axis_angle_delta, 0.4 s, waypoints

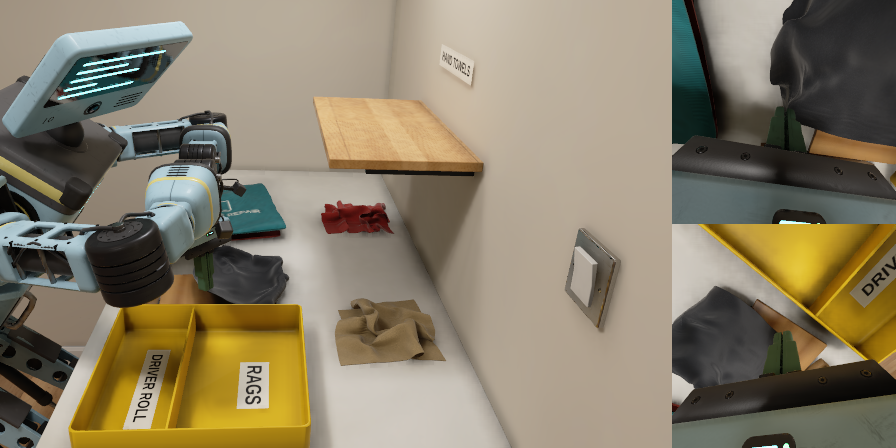R 424 -143 80, 6 -6 -100, -64 -76 0, 1. L 401 86 44, 4 2 -100, 0 -100 -2, 2. Base. Camera 536 -1184 661, 11 91 -40, 99 -10 5

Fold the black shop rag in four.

right position: 1.4 0.0 4.4; rotation: -0.61 -0.76 -0.25 2.7; gripper: 0.0
left position: 2.4 -0.1 6.3; rotation: 0.04 -1.00 -0.04 4.3; gripper: 0.0
base: 0.0 0.0 0.0
